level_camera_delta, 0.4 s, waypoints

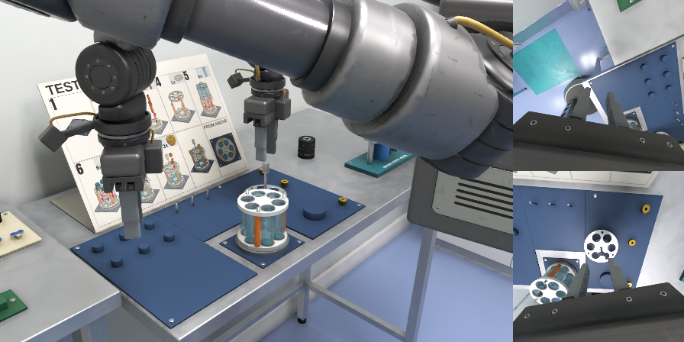R 24 388 946, 0 100 0, 45 0 89, 34. L -163 347 588, 0 100 0, -14 0 99, 29. Base. Camera 492, 0 42 91, 100 -1 0

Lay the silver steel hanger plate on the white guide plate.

R501503508500500500500 L500500499 B500500500
